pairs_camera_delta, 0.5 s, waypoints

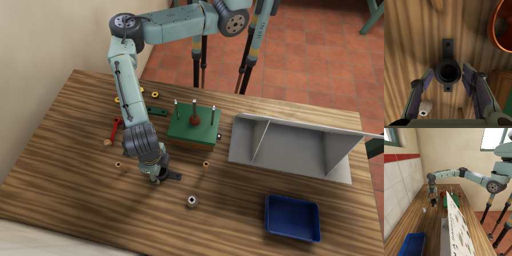R -110 141 699, 3 47 88, 21 -87 45, 64. Base. Camera 725, -2 -46 -89

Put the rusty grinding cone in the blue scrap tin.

position x=+0 y=-5 z=-10 rotation rx=+0.0 ry=+0.3 rz=+0.1 grip=+8 | base forward=+0 left=+0 turn_left=+0.0
